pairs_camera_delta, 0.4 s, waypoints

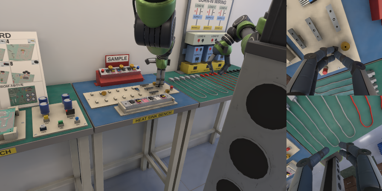R 378 -126 968, -7 90 43, 100 7 2, 24, tips 0 -21 146, 12 20 147, -12 20 147. L 85 -65 996, -7 90 43, 4 -43 90, 0, tips 0 8 145, 12 -9 147, -12 -4 145. Base. Camera 392, 7 -90 -43

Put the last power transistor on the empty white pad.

R: position x=+0 y=+0 z=+0 grip=+1 thumb thumb_x=+0 thumb_y=-1 thumb_z=+0 index index_x=+0 index_y=+0 index_z=+0 middle middle_x=+0 middle_y=+0 middle_z=+0 | L: position x=+1 y=-14 z=-13 rotation rx=+0.5 ry=-8.3 rz=-3.9 thumb thumb_x=+0 thumb_y=-5 thumb_z=-2 index index_x=+0 index_y=+6 index_z=-3 middle middle_x=+0 middle_y=+0 middle_z=+0 | base forward=+0 left=+0 turn_left=+0.0
